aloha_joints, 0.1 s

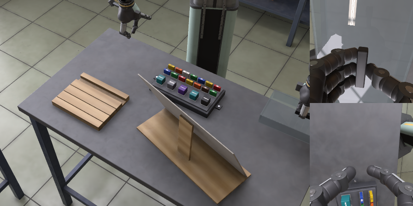R joints 102 82 -119 140 -79 -7 -6, 284 -345 1031, -9 4 -100, -88 47 10, 15, tips 0 -17 145, 23 102 129, 0 15 146, -23 103 129. L joints 95 33 -123 70 -67 13 -76, 607 317 986, -5 5 -100, 90 -42 -7, 8, tips 0 13 144, 23 -12 146, 0 -13 146, -23 -13 146. Torso joints 891. Base. Camera 1553 -99 2075, -65 -8 -76, -11 99 -1
[1.654, 0.571, -2.139, 1.226, -1.165, 0.229, -1.334, 0.06, 0.000, 0.013, 0.144, 0.023, -0.012, 0.146, 0.000, -0.013, 0.146, -0.023, -0.013, 0.146, 1.774, 1.438, -2.068, 2.438, -1.374, -0.116, -0.108, 0.12, 0.000, -0.017, 0.145, 0.023, 0.102, 0.129, 0.000, 0.015, 0.146, -0.023, 0.103, 0.129, 0.891, 0.000, 0.000, 0.000]

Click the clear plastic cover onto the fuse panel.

[1.670, 0.565, -2.105, 1.313, -1.195, 0.199, -1.254, 0.00, 0.000, -0.012, 0.130, 0.023, 0.001, 0.140, 0.000, 0.001, 0.140, -0.023, 0.002, 0.140, 1.774, 1.439, -2.069, 2.437, -1.374, -0.116, -0.110, 0.12, 0.000, -0.018, 0.145, 0.023, 0.102, 0.129, 0.000, 0.015, 0.146, -0.023, 0.102, 0.129, 0.891, 0.000, 0.000, 0.000]
